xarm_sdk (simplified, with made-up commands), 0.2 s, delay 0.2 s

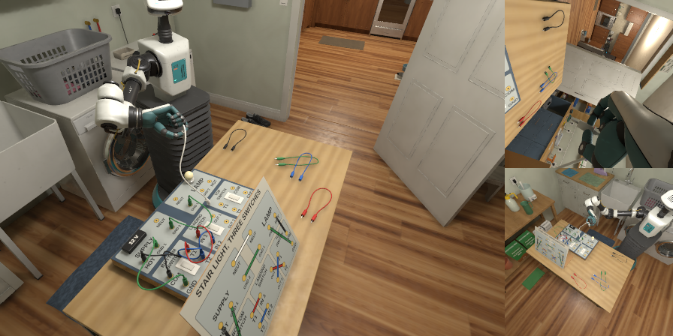R 609 -388 314, 89 29 -35, -31 95 1, 1, tips 19 35 106, 18 57 108, 7 45 63, -10 44 55, -22 42 51. Base. Camera 1222 -818 830, -46 58 -67, 77 64 3
arm.set_servo_cartesian([609.4, -387.7, 313.9, 178.7, 69.5, -163.1])
arm.set_gripper_position(10)
arm.move_thumb(18.6, 34.8, 105.8)
arm.move_index(18.5, 56.6, 107.9)
arm.move_middle(6.5, 45.1, 62.8)
arm.move_ring(-10.1, 43.7, 55.4)
arm.move_little(-21.7, 42.0, 50.7)
base.move(0.0, 0.0, 0.0)

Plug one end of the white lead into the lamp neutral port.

arm.set_servo_cartesian([616.2, -366.8, 366.5, 179.9, 71.3, -156.7])
arm.set_gripper_position(0)
arm.move_thumb(18.8, 42.6, 101.8)
arm.move_index(19.6, 49.4, 103.8)
arm.move_middle(6.6, 45.1, 62.9)
arm.move_ring(-10.2, 43.7, 55.1)
arm.move_little(-21.5, 41.5, 50.6)
